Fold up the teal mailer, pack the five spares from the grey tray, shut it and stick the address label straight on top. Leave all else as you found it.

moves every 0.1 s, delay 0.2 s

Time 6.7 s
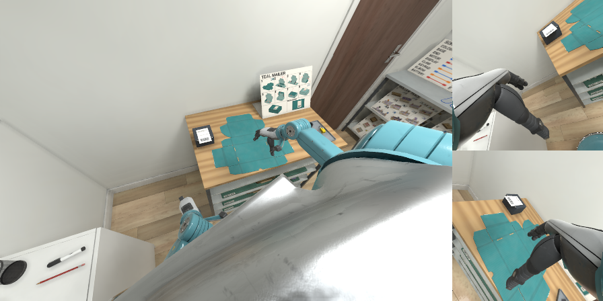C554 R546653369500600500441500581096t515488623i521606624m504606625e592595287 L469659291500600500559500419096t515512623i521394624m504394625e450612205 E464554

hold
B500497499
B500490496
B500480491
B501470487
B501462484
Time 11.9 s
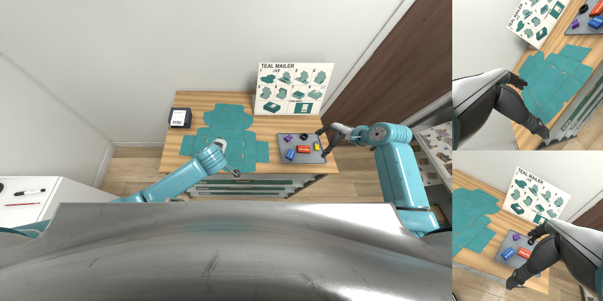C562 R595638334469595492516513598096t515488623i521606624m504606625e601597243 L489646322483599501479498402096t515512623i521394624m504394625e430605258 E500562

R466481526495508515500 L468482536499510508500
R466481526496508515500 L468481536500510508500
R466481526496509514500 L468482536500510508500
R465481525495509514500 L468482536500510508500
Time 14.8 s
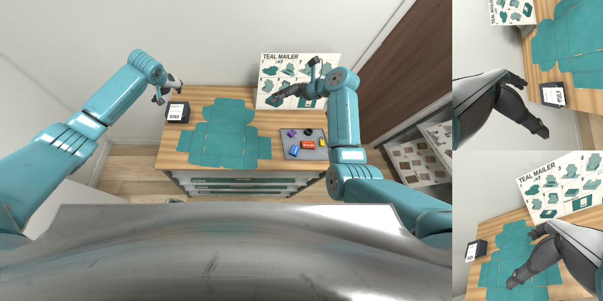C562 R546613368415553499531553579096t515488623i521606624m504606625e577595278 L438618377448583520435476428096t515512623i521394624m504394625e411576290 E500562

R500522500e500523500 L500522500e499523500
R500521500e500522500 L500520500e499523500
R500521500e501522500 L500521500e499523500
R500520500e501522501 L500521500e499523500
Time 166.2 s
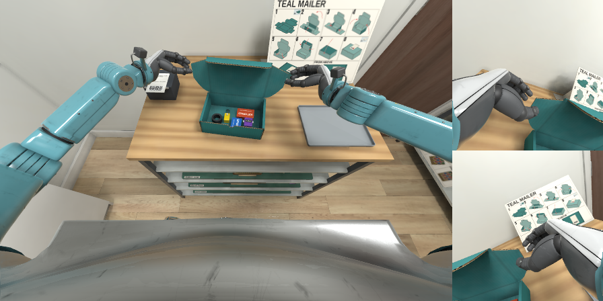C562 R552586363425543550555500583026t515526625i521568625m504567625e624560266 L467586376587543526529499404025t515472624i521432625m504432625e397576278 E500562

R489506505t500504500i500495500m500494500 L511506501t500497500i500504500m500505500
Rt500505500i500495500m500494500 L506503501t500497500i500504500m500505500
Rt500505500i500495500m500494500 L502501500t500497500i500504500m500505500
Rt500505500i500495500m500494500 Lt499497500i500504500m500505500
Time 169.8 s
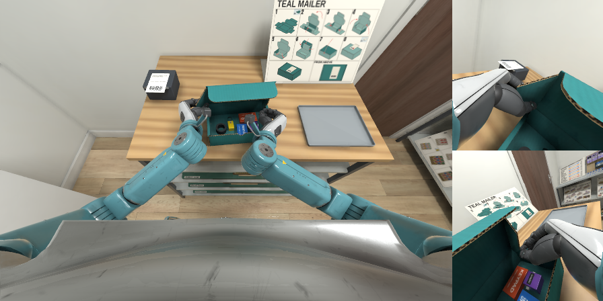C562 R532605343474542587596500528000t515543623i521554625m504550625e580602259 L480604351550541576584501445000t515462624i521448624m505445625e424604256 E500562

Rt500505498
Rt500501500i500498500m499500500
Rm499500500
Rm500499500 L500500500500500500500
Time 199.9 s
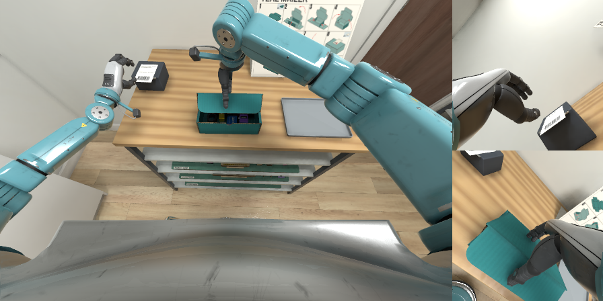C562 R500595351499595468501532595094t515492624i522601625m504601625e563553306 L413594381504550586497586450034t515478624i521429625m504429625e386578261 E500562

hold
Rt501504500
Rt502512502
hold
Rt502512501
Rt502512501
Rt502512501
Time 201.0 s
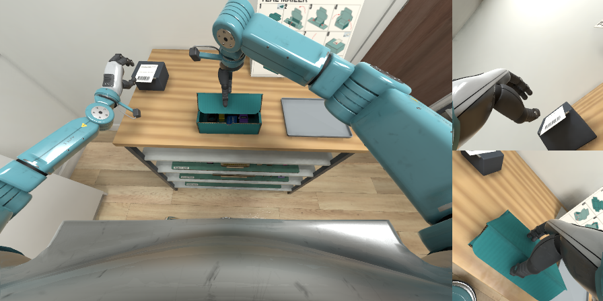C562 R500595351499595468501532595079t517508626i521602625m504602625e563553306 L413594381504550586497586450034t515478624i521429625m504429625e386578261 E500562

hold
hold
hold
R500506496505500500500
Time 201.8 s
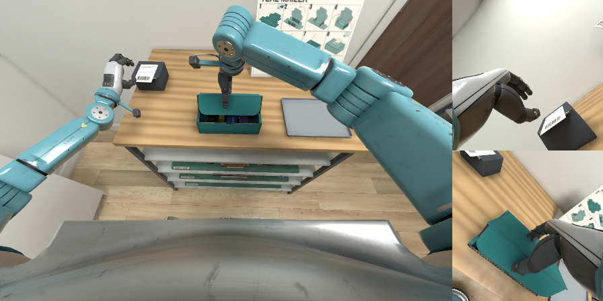C562 R500597350500597477501523597074t518513626i521602625m504601625e566555306 L413594381504550586497586450034t515478624i521429625m504429625e386578261 E500562

R500516491514500500500
R500517492514500500500
R500516494513500500500
R500512496508500500500
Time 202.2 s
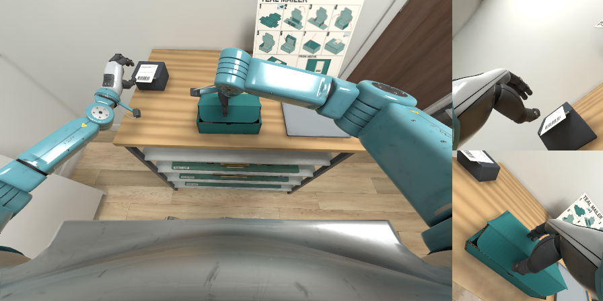C562 R500603346500600499501501600073t518514626i521602625m504602625e571560304 L413594381504550586497586450034t515478624i521429625m504429625e386578261 E500562

hold
hold
hold
R500503501495500500500
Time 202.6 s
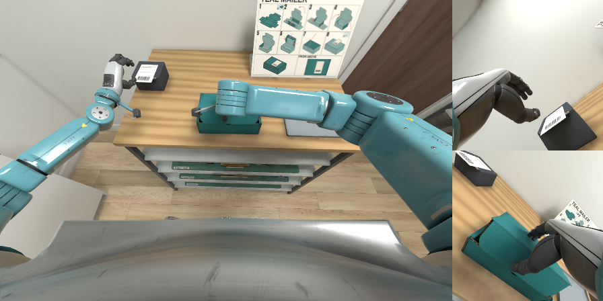C562 R500605345500599513501487599076t518513626i521604625m503604625e572563302 L413594381504550586497586450034t515478624i521429625m504429625e386578261 E500562

R500500503491500500500
R500497504490500500500
R501496504491500500500
R500497503494500500500t500505500 L500500500
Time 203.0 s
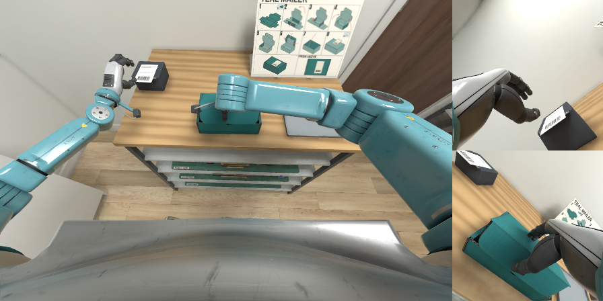C562 R500605346500600508502492600075t519513626i521603625m503603624e572562303 L413594381504550586497586450034t515478624i521429625m504429625e386578261 E500562

R500499501t500506500m500498501
hold
hold
R501497503495501500500
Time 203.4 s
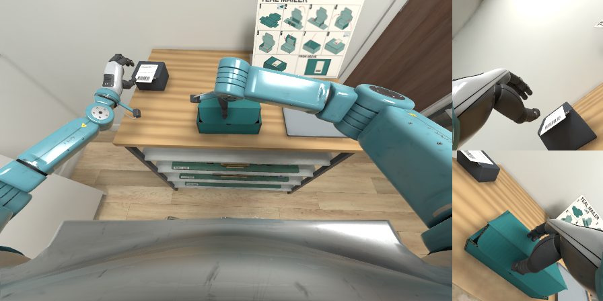C562 R500603346500600501501499600073t519514626i521602625m503602625e571561303 L413594381504550586497586450034t515478624i521429625m504429625e386578261 E500562

R501494505492501501500
R500496504494500501500
hold
R500501501499500500500
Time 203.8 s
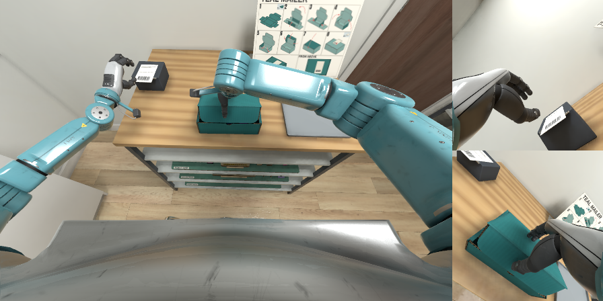C562 R500602347500600495502505600073t519515626i521602625m504603625e570559304 L413594381504550586497586450034t515478624i521429625m504429625e386578261 E500562

hold
Rt499496498
Rt500505498
R500501500
hold
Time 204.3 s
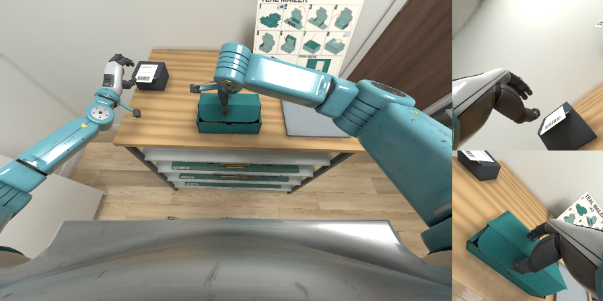C562 R500601347500600493502507600073t519514626i521602625m503602625e570559304 L413594381504550586497586450034t515478624i521429625m504429625e386578261 E500562

Rt500505499
hold
Rt500504500
hold
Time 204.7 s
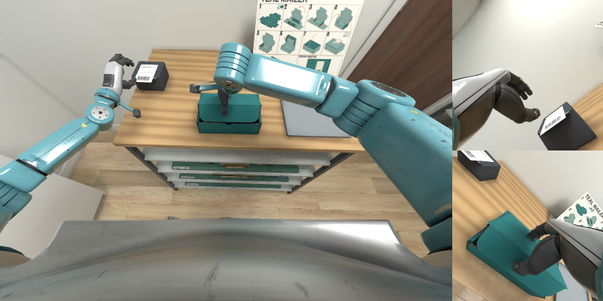C562 R500601347500600493502507600074t519514625i521602625m503603625e570559304 L413594381504550586497586450034t515478624i521429625m504429625e386578261 E500562

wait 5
Rt500510499
hold
hold
Rt501508500
Rt501506500
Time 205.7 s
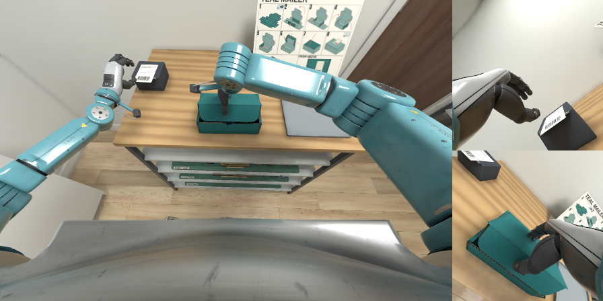C562 R500601347500600493502507600071t518516625i521602625m503603625e570559304 L413594381504550586497586450034t515478624i521429625m504429625e386578261 E500562

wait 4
Rt501507499
Rt501508499
hold
hold
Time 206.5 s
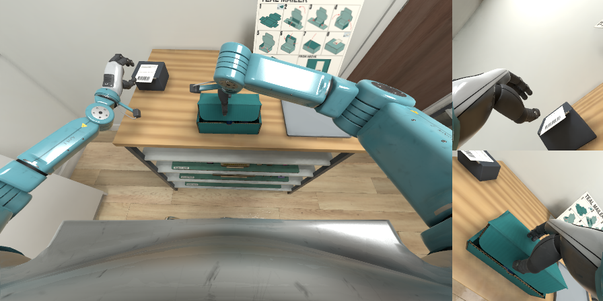C562 R500601347500600493502507600070t519517625i521602625m503603625e570559304 L413594381504550586497586450034t515478624i521429625m504429625e386578261 E500562

hold
hold
hold
hold
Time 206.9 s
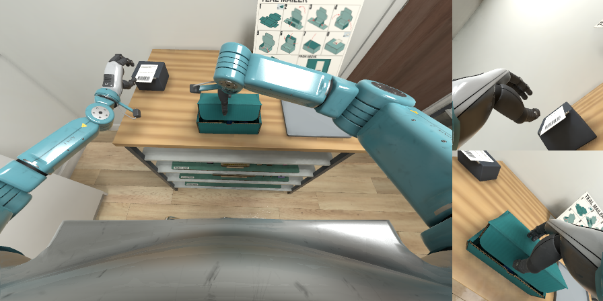C562 R500601347500600494502506600069t519518625i521602625m503603625e570559304 L413594381504550586497586450034t515478624i521429625m504429625e386578261 E500562

hold
R500503500501500500500
R500505499503500500500
R500506498504500500500
R500507498505500500500
R500507499505500500500
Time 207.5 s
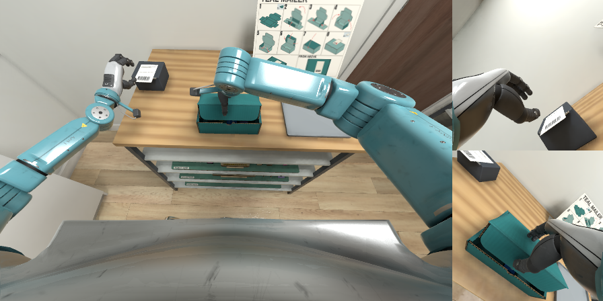C562 R500602347500600497501503600068t519519625i521602625m503603625e570560304 L413594381504550586497586450034t515478624i521429625m504429625e386578261 E500562

R500506499505500500500
R500506499505501500500e503501499
R500506499504501500500
R500505500504500500500
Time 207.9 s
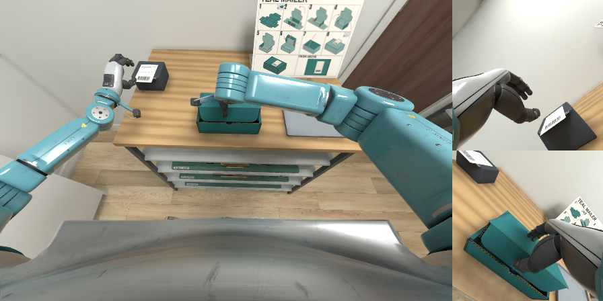C562 R500604346500600505501495600067t519520625i521602625m503602625e571562303 L413594381504550586497586450034t515478624i521429625m504429625e386578261 E500562

R500506500503500500500
R500506500503500500500
R500505499
R500504500501500500500
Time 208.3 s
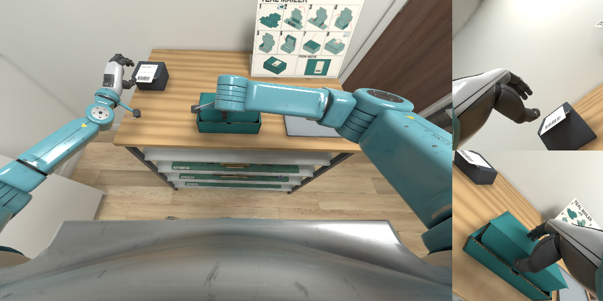C562 R500606346500599511502489599067t519520625i521602625m504602625e572562303 L413594381504550586497586450034t515478624i521429625m504429625e386578261 E500562

hold
hold
hold
R504500502495500501500t500502500i500499500m500499500
R507499503492500501500t499500500i500499500m500500501
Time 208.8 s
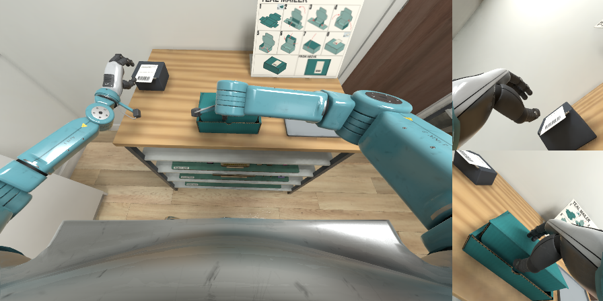C562 R500606346500599513502487599067t519520625i521602625m503603625e572563302 L413594381504550586497586450034t515478624i521429625m504429625e386578261 E500562

R506500503492500500500t500499500i500501500m500501500
R503503500493500500500t500499500i500502500m500501500
R502506499494500500500t500498500i500502500m499501500
R502507500t500497500i500502499
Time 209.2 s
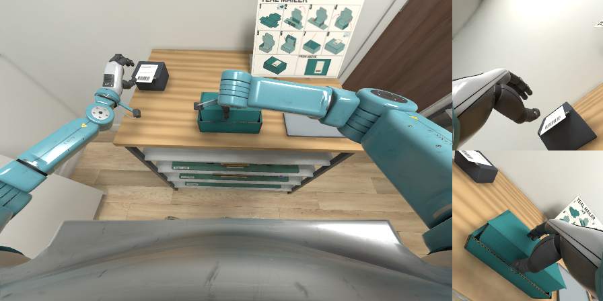C562 R501605346500600506501494600070t519519625i521603625m504605625e573562302 L413594381504550586497586450034t515478624i521429625m504429625e386578261 E500562

R501508499t498486500i500502499m499501501
R501508498t497478500m500500501
R501509498t497479500i500501500
R501510498500501500500t498485499
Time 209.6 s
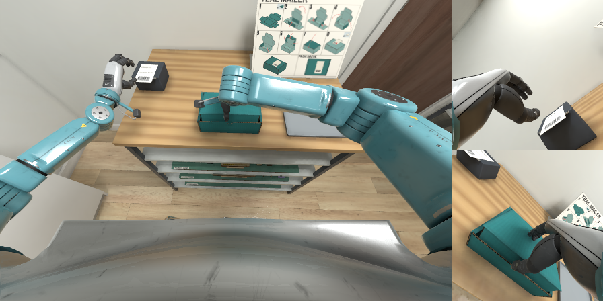C562 R501607346500600502501498600076t519515625i521606624m504606625e573562302 L413594381504550586497586450034t515478624i521429625m504429625e386578261 E500562

R501511498501501500500
R500509498501500500500t499497499i500499500
R501507499500500500500
hold
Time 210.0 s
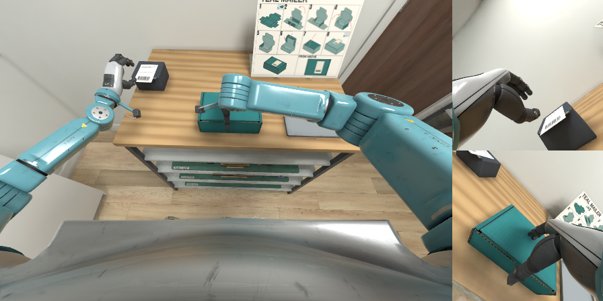C562 R501610345500600503502497600096t516493625i521607624m504608625e573564301 L413594381504550586497586450034t515478624i521429625m504429625e386578261 E500562

Ri500499501m499497501
Ri500498501
R501500500t500504500i500492501m500495500
R503485501t500506500i500492501m500493500
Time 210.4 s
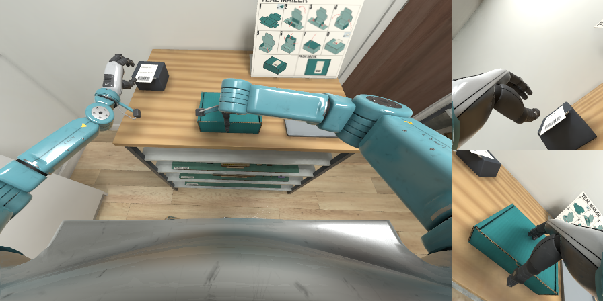C562 R501611345500600504501496600096t515491624i521606624m504608625e573565301 L413594381504550586497586450034t515478624i521429625m504429625e386578261 E500562

R508469505t500506500i500493500m500494500e507482506
R521471513497500500500t500505500i500495500m500495500
R533483520496500500500t500506500i500494500m500495500
R539492524495500500500t500506500i500494500m500495500
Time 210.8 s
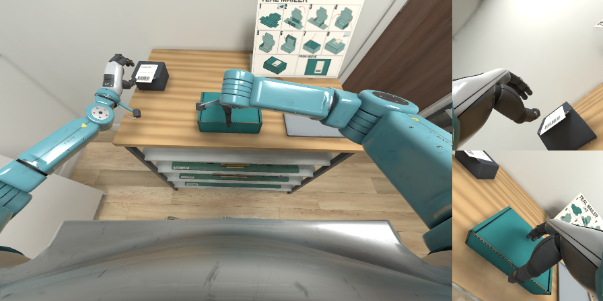C562 R503604346500600503502497600088t515497624i521597625m504602625e575561302 L413594381504550586497586450034t515478624i521429625m504429625e386578261 E500562

R540494525495500500500t500506500i500494500m500495500
R540494525496500500500t500506500i500494500m500495500
R540494525496500500500t500506500i500494500m500495500e521489495
R541494524496500500500t500505500i500494500m500495500e518488496
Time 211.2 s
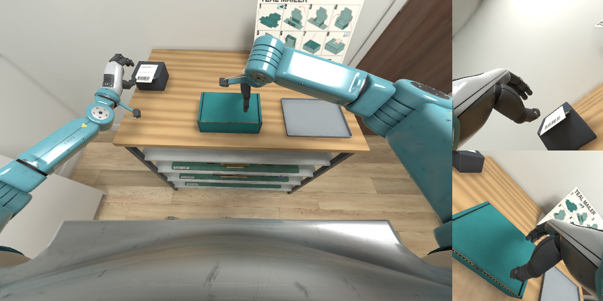C562 R518599355500600496501504600075t515503624i521590625m504596625e585557301 L413594381504550586497586450034t515478624i521429625m504429625e386578261 E500562

R538494523496500500500t500505500i500495500m500495500
R523497514t500505500i500495500m500495500
R508499505t500505500i500495500m500495500
Rt500504500i500495500m500495500
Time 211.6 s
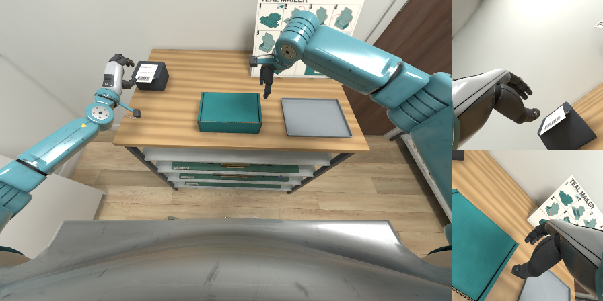C562 R535597365500600490501510600062t515509624i521583625m504590625e592552299 L413594381504550586497586450034t515478624i521429625m504429625e386578261 E500562

Rt500504500i500495500m500495500
Rt500503500i500495500m500495500
Rt500504500i500495500m500495500
Ri500495500m500495500
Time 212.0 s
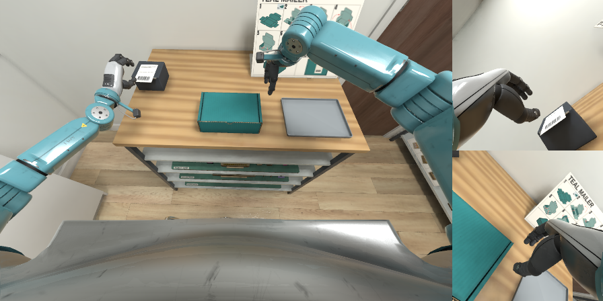C562 R538596366500599490501510599051t515515624i521577625m504584625e593552299 L413594381504550586497586450034t515478624i521429625m504429625e386578261 E500562

Rt500504500i500495500m500495500
Ri500496500m500495500
Rt500504500i500496500m500495500
Rt500504500i500496500m500495500
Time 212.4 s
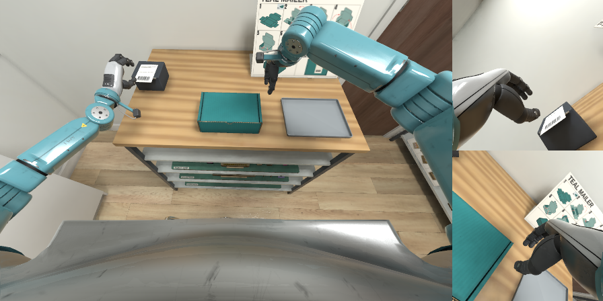C562 R538596366500599490501510599041t515518624i521571625m504578625e593552299 L413594381504550586497586450034t515478624i521429625m504429625e386578261 E500562

Rt500504500i500496500m500495500
Rt500504500i500496500m500495500
Rt500504500i500495500m500495500
Rt500504500i500495500m500495500
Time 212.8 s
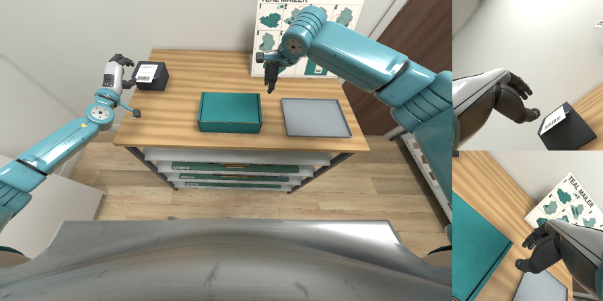C562 R537596366500599490501510599031t515523624i521566625m504572625e593552299 L413594381504550586497586450034t515478624i521429625m504429625e386578261 E500562

Rt500504500i500495500m500495500
Rt500504500i500495500m500495500
Rt500504500i500495500m500495500
Rt500504500i500495500m500495500
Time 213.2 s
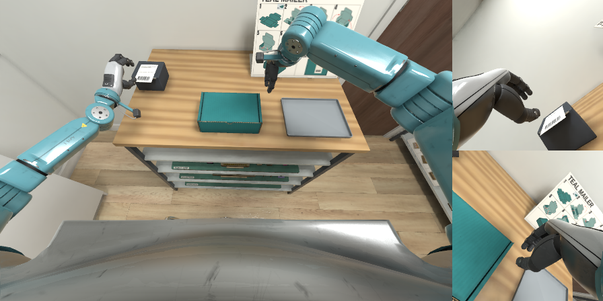C562 R537596366500599490501510599021t516527624i521560625m504566625e593552299 L413594381504550586497586450034t515478624i521429625m504429625e386578261 E500562

Rt500504500i500495500m500495500
Rt499505500i500495500m500495500
Rt499505500i500495500m500495500
Rt500505500m500495500
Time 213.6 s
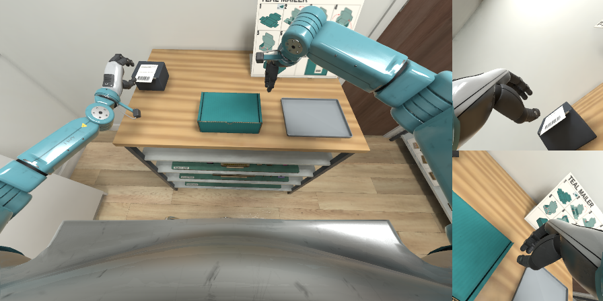C562 R537596366500599490501510599011t516532624i521555626m505560625e593552299 L413594381504550586497586450034t515478624i521429625m504429625e386578261 E500562

Rt500505500m500495500 L500502500
Rt500505500m500495500 L500511501
Rt500505500 L499522503
Rt500502499m500500499 L500527503
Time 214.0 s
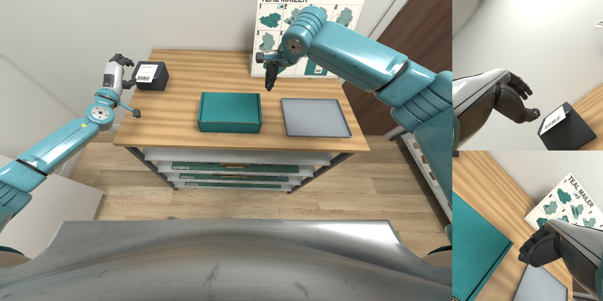C562 R537596366500599490501510599000t515537624i521550626m505554625e593552299 L413595381504550586497586450034t515478624i521429625m504429625e386578261 E500562

Rt501510497i500494498m500497499 L500528503501500500500
Rt501512495i499492496m500496498 L500528503
Rt500504499i500497499m500498500 L500525503
Rt501503499 L500515502
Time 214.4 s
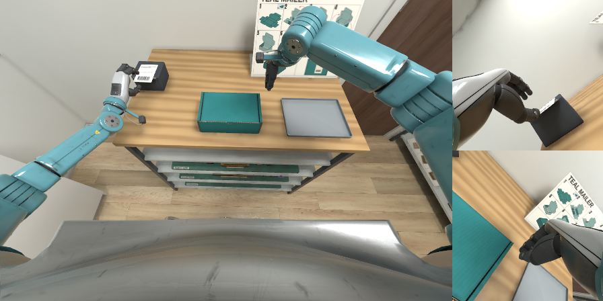C562 R537596366500599490501510599000t515540624i521551626m505551625e593552299 L413605382504550587497587450034t515478624i521429625m504429625e390582263 E500562

Ri500497499
hold
hold
Ri500497499 L500500510t500495500i500504500m500505500
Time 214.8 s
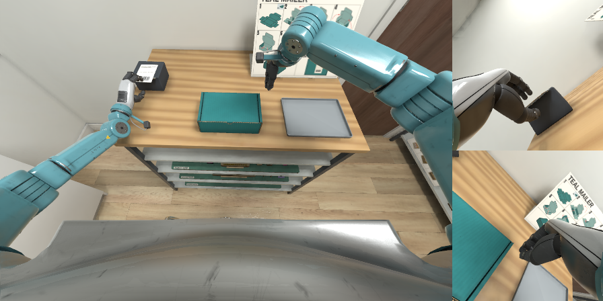C562 R537596366500599490501510599000t515541624i521551626m504550625e593552299 L413612383504550587497587451034t515478624i521429625m504429625e393583265 E500562

L501500519
Rt500503499 L502500523i500504500m500505500
L501500521t500496500i500504500m500505500
L500499513i500504500m500505500
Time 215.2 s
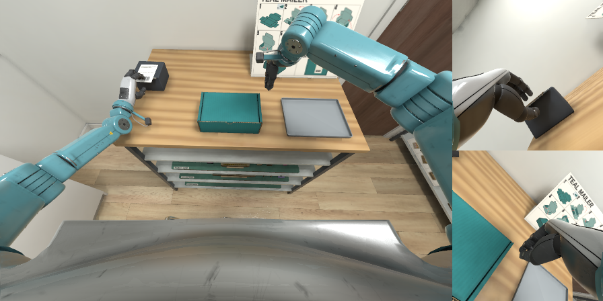C562 R537596366500599490501510599000t515541624i522551626m504550625e593552299 L413612388504550587497587450027t515474624i521432625m504433625e395583269 E500562

Lt500497500i500504500m500505500
Lt500496500i500504500m500505500
Li500504500m500505500
Rt501503499 Lt499496500i500504500m500505500
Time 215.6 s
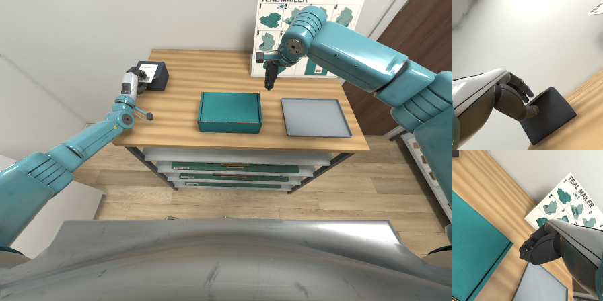C562 R537596366500599490501510599000t515541624i522551626m504550625e593552299 L413612393504550587497587450018t516471624i521436625m504439625e399581275 E500562

Lt499496500i500504500m500505500
Lt500496500i500504500m500506500
Lt500496500i500505500m500500499
Lt500496500i500505500
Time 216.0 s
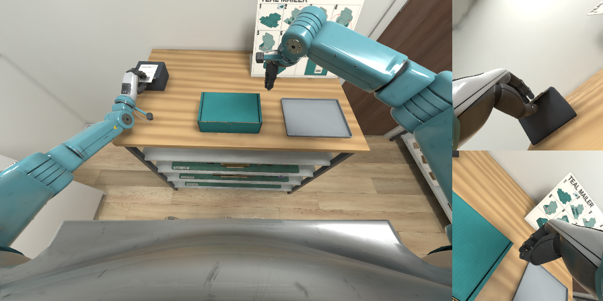C562 R537596366500599490501510599000t515541624i522551626m504550625e593552299 L413612393504550587497587450009t515466624i521441625m504443626e399581275 E500562

Lt500496500i500505500m500499499
Lt500496500i499500500
Lt500496500i500500499
Lt500498500i500504499
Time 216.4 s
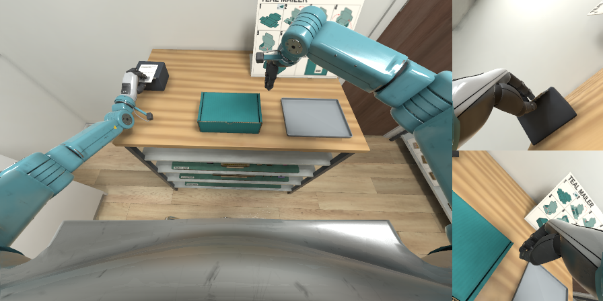C562 R537596366500599490501510599000t515541624i522551626m504550625e593552299 L413612393504550587497587450004t515462624i522444626m504443625e399581275 E500562

Lt501494498i500508498m500503499
Lt501490496i499512496m500504498
Lt501488495i499512496m500505498
Lt501490496
